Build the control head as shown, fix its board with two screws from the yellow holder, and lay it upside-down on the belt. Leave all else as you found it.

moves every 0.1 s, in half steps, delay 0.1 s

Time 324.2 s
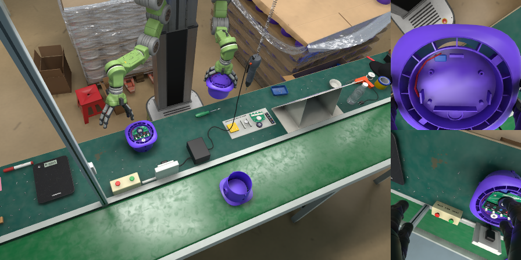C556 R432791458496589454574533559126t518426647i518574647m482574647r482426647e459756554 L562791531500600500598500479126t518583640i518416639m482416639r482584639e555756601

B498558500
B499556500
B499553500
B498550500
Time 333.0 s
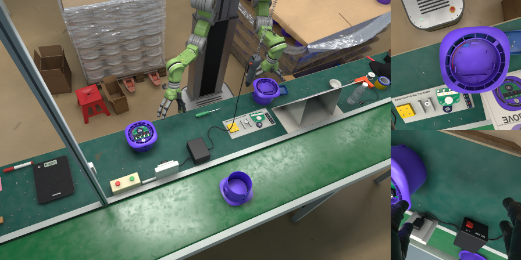C556 R494811486496589454574533559126t518426647i518574647m482574647r482426647e524775584 L623797545501600501600499509126t518600627i518397629m482397628r482602629e620760617

hold
L501498502
hold
hold
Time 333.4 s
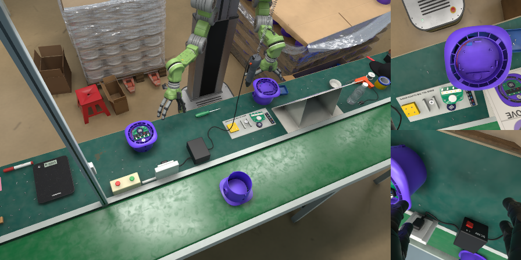C556 R494811486496589454574533559126t518426647i518574647m482574647r482426647e524775584 L621796544500600500600500508126t518600627i518397629m482397628r482602629e620759617

Lt500497503i500504503m500504503r500497503
Lt500489510i500513509m500513510r500488509
Lt500480516i500522515m500522515r500478515
Lt500477516i500524515m500524515r500476515
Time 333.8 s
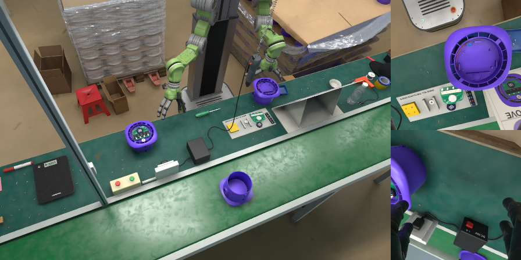C556 R494811486496589454574533559126t518426647i518574647m482574647r482426647e524775584 L621796544500600500600500508126t518591636i518408637m482408637r482592637e620759617

Li500518510m500518510r500482510
hold
hold
hold
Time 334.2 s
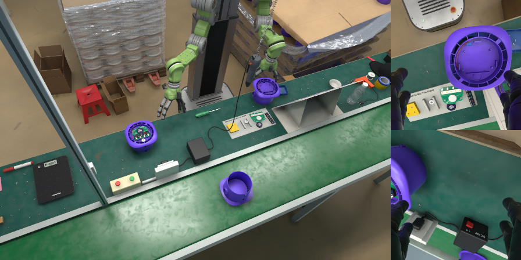C556 R494811486496589454574533559126t518426647i518574647m482574647r482426647e524775584 L621796544500600500600500508126t518574647i518426647m482425646r482574646e620759617

Lt500520489i500493497m500503500r500498500
Lt500522487i500481490m500507502r500492502
Lt500519488i500480489m500522506r500478506
Li500482488m500522505r500478505
Lt500502498m500522504r500478504
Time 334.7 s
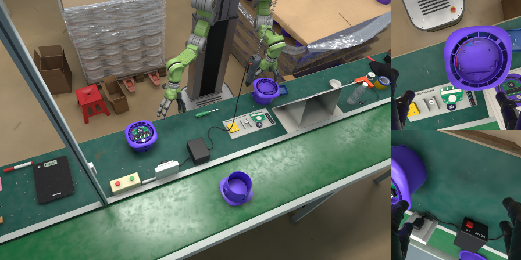C556 R494811486496589454574533559126t518426647i518574647m482574647r482426647e524775584 L621796544500600500600500508126t518595634i518409638m482438650r482562650e620759617

Lm500522502r500478502
Lm500519500r500481500
Lm500515499r500486499
Lm500510498r500491498
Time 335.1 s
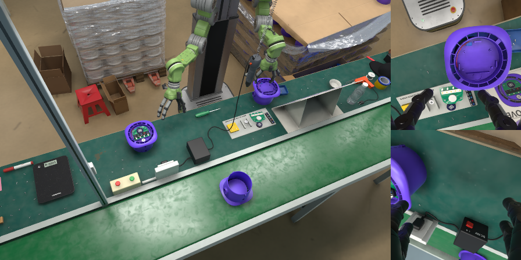C556 R494811486496589454574533559126t518426647i518574647m482574647r482426647e524775584 L621796544500600500600500508126t518596633i518401632m482463652r482537653e620759617

Lm500508498r500492498
Lm500507497r500493497
Lm500507497r500493497
L499502498500502500500m500506497r500494497
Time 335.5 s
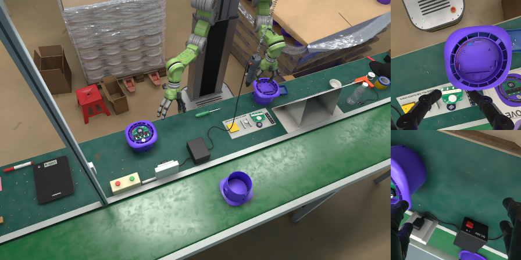C556 R494811486496589454574533559126t518426647i518574647m482574647r482426647e524775584 L621796544500600500600500508126t518596633i518401632m482473650r482527650e620759617

L493510478498516501500t500501500m500504498r500496498
L485518455495534503500
L481524436493548504500t500501499
L479528430493558504500t500501499e499520446
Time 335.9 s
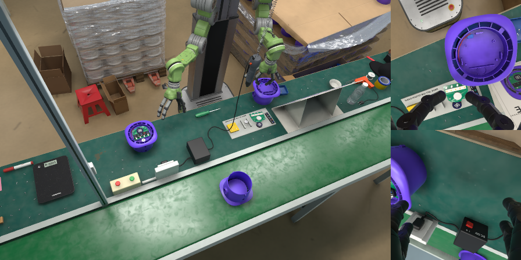C556 R494811487496589454574533559126t518426647i518574647m482574647r482426647e524775584 L619799537499600499600501491126t518597633i518401632m482478647r482522647e620764609

Re500500500 L478530429492562505500e497512447
L476528430489562505500
L476528430489562505500
L478528429489562505500
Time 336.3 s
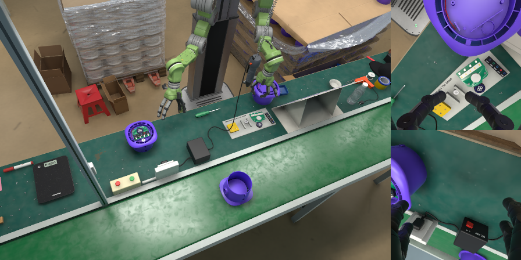C556 R494811486496589454574533559126t518426647i518574647m482574647r482426647e524775584 L614806521494600496585503448126t518598632i518401632m482478647r482522647e619766596

L479530426489562505500
L478534429489560505500
L482552438490552504500
L486568452492542503500
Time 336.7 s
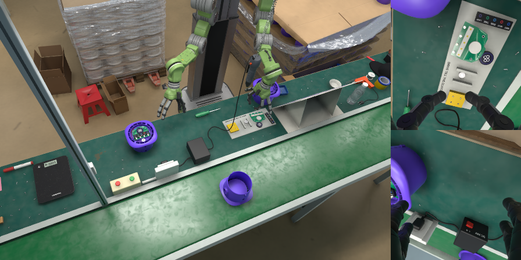C556 R494811486496589454574533559126t518426647i518574647m482574647r482426647e524775584 L609812507489599495558503419126t518598632i518401632m482478647r482522647e619768586

L491574475494526502500
L497570492494510502500
L501558502
L500542504
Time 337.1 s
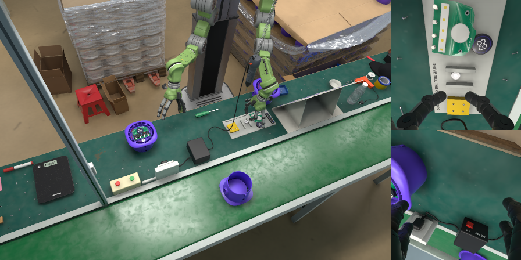C556 R494811486496589454574533559126t518426647i518574647m482574647r482426647e525775584 L607828500486599495540501408126t518598632i518401632m482478647r482522647e618771580

L499524503
hold
hold
L502498503
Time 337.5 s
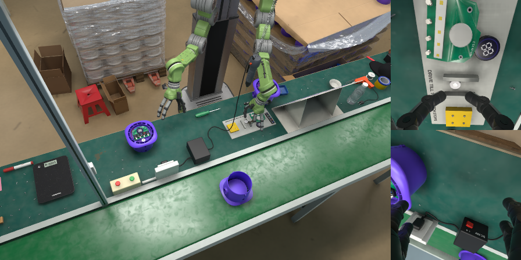C556 R494811486496589454574533559126t518426647i518574647m482574647r482426647e524775584 L607834500486599494540500408126t518598632i518401632m482478647r482522647e618773581

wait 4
L501498502
hold
hold
L499510503
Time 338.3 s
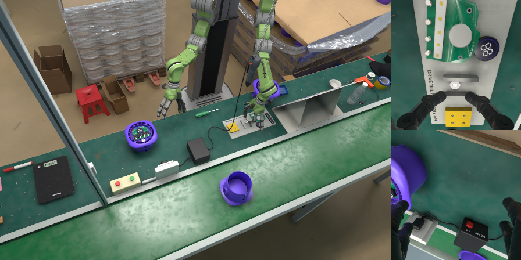C556 R494811486496589454574533559126t518426647i518574647m482574647r482426647e524775584 L607834500486599494540500408126t518598632i518401632m482478647r482522647e618773581

L499522503
L499522503
L499518503
hold
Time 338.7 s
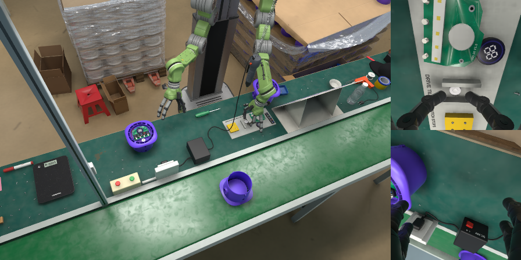C556 R494811486496589454574533559126t518426647i518574647m482574647r482426647e524775584 L607838500486599494540500408126t518598632i518401632m482478647r482522647e618773581

hold
hold
hold
Lm500513498r500486498
hold
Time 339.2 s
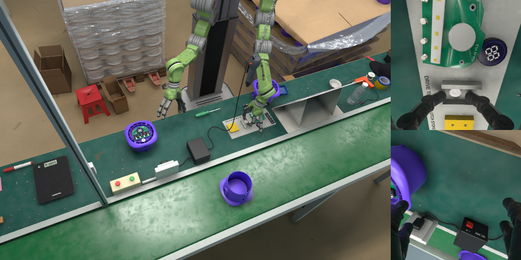C556 R494811486496589454574533559126t518426647i518574647m482574647r482426647e524775584 L607839500486599494540500408126t518598632i518401632m482478647r482522647e618774581

Lm500513498r500486498
Lm500509498r500491498
Lm500512497r500489497
Lt500501500m500514496r500485495
